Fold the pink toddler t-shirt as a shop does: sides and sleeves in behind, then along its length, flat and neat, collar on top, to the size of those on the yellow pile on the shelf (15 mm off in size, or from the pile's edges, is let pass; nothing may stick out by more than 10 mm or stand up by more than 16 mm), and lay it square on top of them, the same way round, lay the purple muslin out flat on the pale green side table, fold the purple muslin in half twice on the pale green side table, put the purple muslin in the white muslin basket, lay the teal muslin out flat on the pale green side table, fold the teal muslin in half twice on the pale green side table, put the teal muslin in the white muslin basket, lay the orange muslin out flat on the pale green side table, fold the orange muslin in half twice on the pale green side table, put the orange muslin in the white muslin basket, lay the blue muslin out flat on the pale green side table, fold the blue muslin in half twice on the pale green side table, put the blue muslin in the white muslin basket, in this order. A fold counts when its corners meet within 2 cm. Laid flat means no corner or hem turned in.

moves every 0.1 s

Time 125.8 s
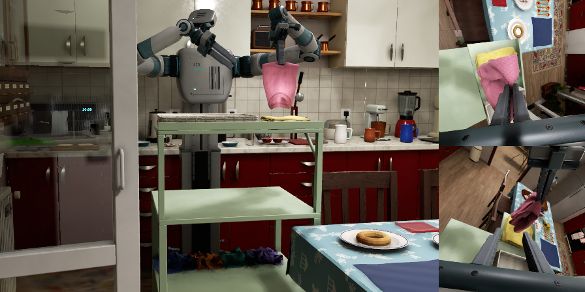C507 R518474795580558488519456412048e390473827 L566477781499586449518450415006e613453878

R543476464 L499499502504502503500
R550491466498500496500
R556503468 L500499502501500501500
R556507471 L500499502
R541506480
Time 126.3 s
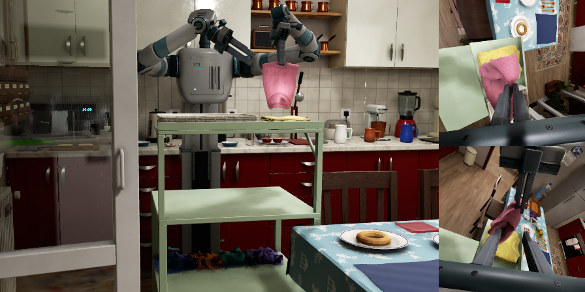C507 R538471782583555489519454413048e411472823 L566477781497587451518453414006e612453878

hold
hold
hold
hold
hold
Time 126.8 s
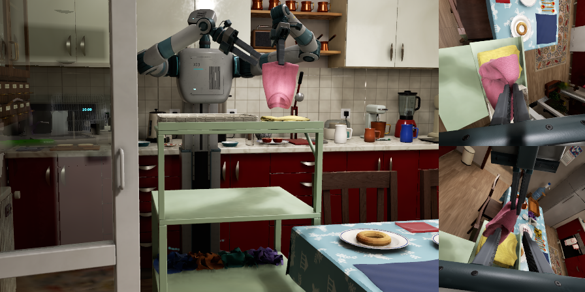C507 R541472780583554487518453413048e416471822 L565477781497587451518453414006e612453878

hold
hold
L499499500
hold
hold
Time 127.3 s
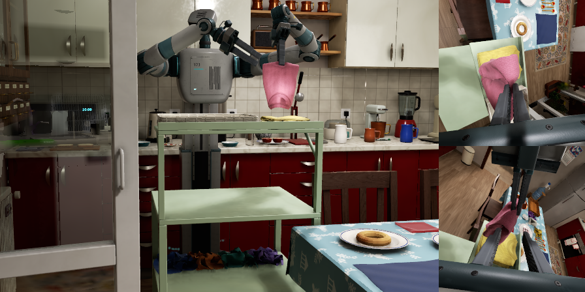C507 R542472780583554487518453413048e416472822 L566477781497587451518453414006e612453877

hold
L499499501
hold
hold
hold
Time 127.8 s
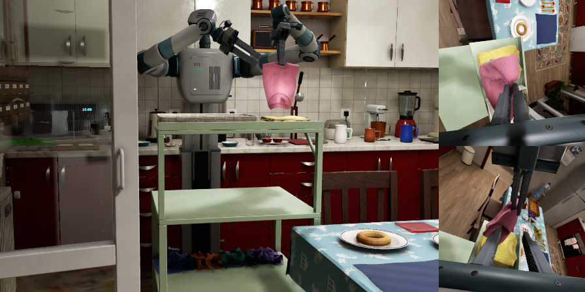C507 R542472780583554487518453413048e416472822 L566477781497587451518453414006e612453877

hold
hold
hold
hold
hold
hold
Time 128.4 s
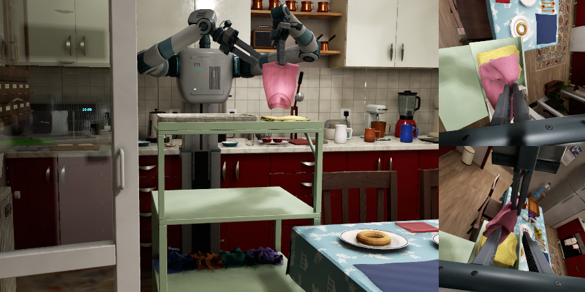C507 R542472780583554487518453413048e416472822 L566477781497587451518453414006e612453877

hold
hold
R503503502500500500518
R507507503
R512511503
R516512501
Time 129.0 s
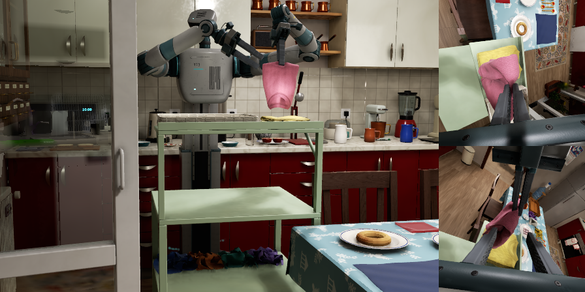C507 R544475780583555488518453413066e418472822 L566477781497587451518453414006e612453877

R517512500
R518512499
R518511499
R517511499499500500500
R512507499
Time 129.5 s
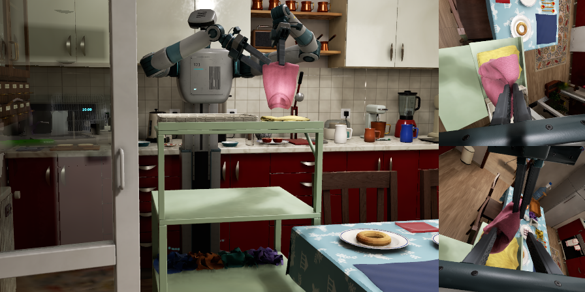C507 R552480779583555488518453414066e424474822 L566477781497587451518453414006e612453877

hold
hold
hold
R498499502
hold
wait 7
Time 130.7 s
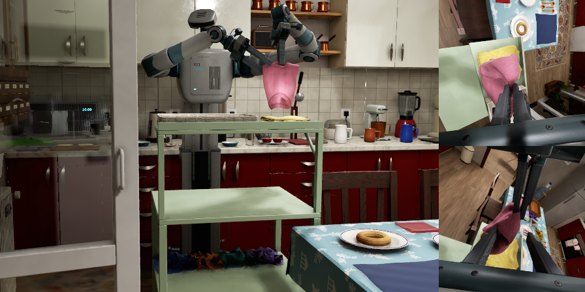C507 R553481779583555487518453414066e426475822 L566477781497587451518453414006e612453877

R498499501500500500460
R498499501500500500460
R498499501500500500460
R499499502500500500490
R499498502500500500491
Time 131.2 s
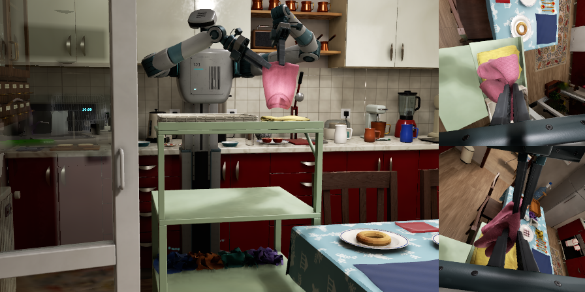C507 R553481779583555487518453414018e426475822 L566477781497587451518453414006e612453877

R499498502500500500491
R498498502500500500492
R498499502500500500495
hold
hold
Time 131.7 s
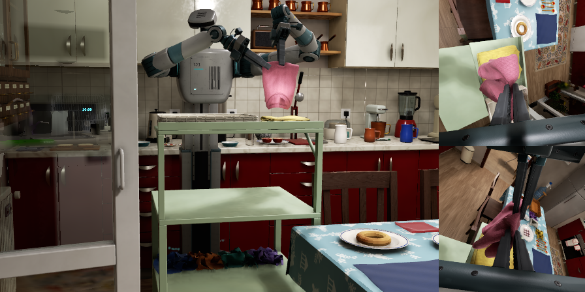C507 R553480779583555487518453414007e426475822 L566477781497587451518453414006e612453877

hold
hold
hold
hold
hold
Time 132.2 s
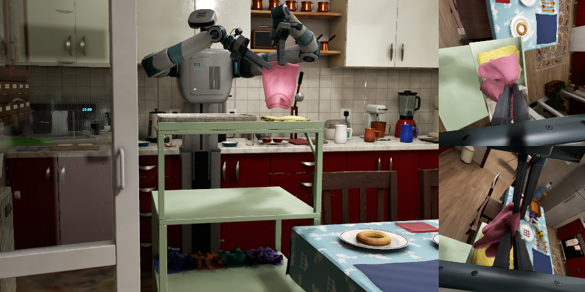C507 R553481779583555487518453414007e426475822 L566477781497587451518453414006e612453877

hold
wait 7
R497498502
hold
hold
hold
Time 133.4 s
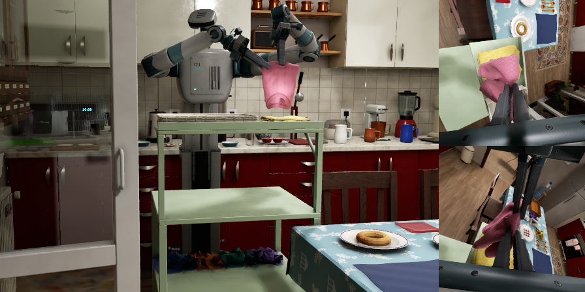C507 R553480779583555487518453414007e425475822 L566477781497587451518453414006e612453877

hold
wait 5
L499499501500500500524
hold
hold
L498499502
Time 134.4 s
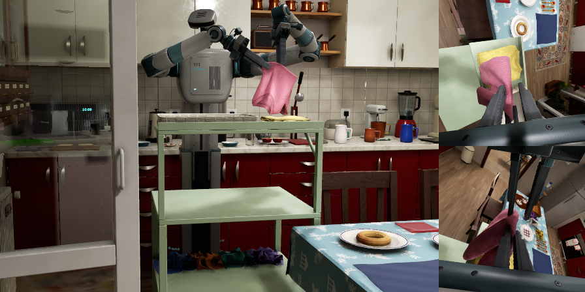C507 R553480779583555487518453414007e425475822 L566477780497587452518453414030e612453877

L498500501
L499504500500501501500
L501507498500502502500
L502510497500502503500
R499499501 L504510498499503504500
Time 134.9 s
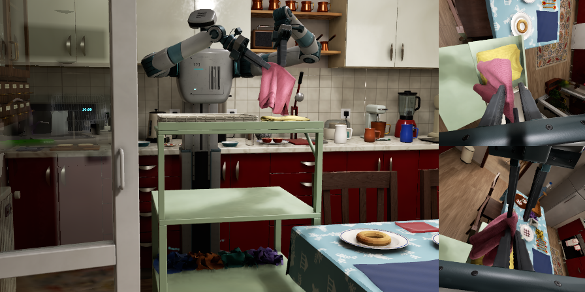C507 R553480779583555487518453414007e425475822 L566480780494587452518453413030e613455878

L508508501498504507500
L513504504497505509500
L516502506497506511500
L518502506497506512500
L518502506498506512500
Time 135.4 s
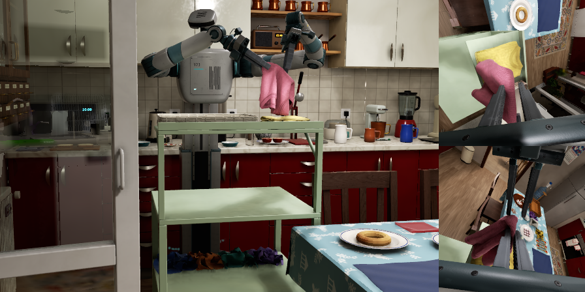C507 R553480779583555487518453414007e425475822 L572482781479584450518453414030e619461883

L518502505498507512500
L516502505498507512500
L514501505497506511500
L509500504
hold
